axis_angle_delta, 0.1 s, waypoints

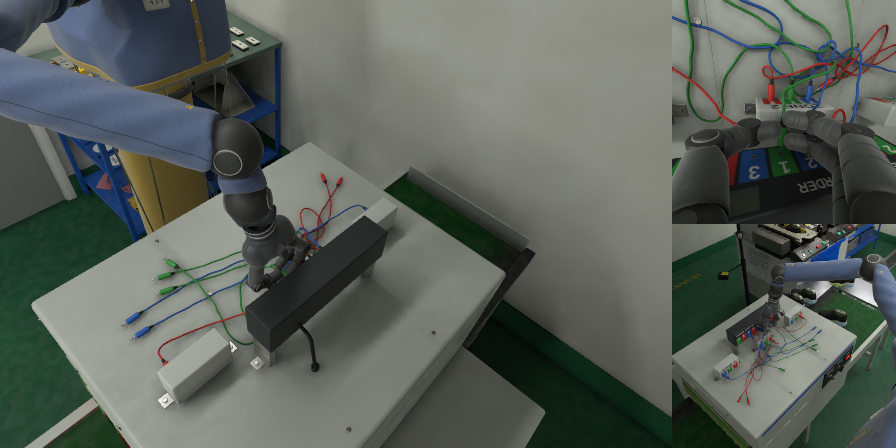R 892 -279 105, 4 26 -96, -1 97 26, 2, tips 0 -15 160, 15 8 161, -15 11 162. Base. Camera 1302 -660 887, -40 54 -74, 73 68 9

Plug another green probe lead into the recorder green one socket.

position: 1.3 0.0 0.0; rotation: 0.86 -0.21 -0.47 0.1; gripper: 0.0; thumb: 0.0 2.2 -1.5; index: 0.0 -1.7 -1.1; middle: 0.0 -2.0 -1.2
base: 0.0 0.0 0.0
